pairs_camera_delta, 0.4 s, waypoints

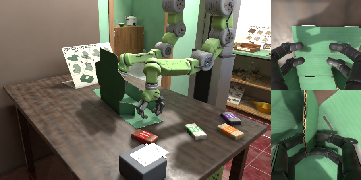R -139 52 1377, -35 92 16, 3 -16 99, 0, tips 18 -9 131, 18 6 128, -18 4 129, -18 -5 129. L 73 131 1136, -3 93 36, -86 16 -48, 49, tips 18 33 131, 18 -32 131, -18 -32 131, -18 32 131. Base. Camera 544, 2 -94 -35

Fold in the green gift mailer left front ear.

R: position x=+1 y=+12 z=+4 rotation rx=-0.8 ry=-0.1 rz=-0.6 thumb thumb_x=+0 thumb_y=+18 thumb_z=-14 index index_x=+0 index_y=-25 index_z=-17 middle middle_x=+0 middle_y=-24 middle_z=-19 ring ring_x=+0 ring_y=+24 ring_z=-19 | L: position x=+38 y=-6 z=+39 rotation rx=-0.5 ry=+0.1 rz=-0.5 grip=-1 thumb thumb_x=+0 thumb_y=-1 thumb_z=+0 index index_x=+0 index_y=+0 index_z=+1 middle middle_x=+0 middle_y=+0 middle_z=+0 ring ring_x=+0 ring_y=+0 ring_z=+1 | base forward=+0 left=+0 turn_left=+0.0
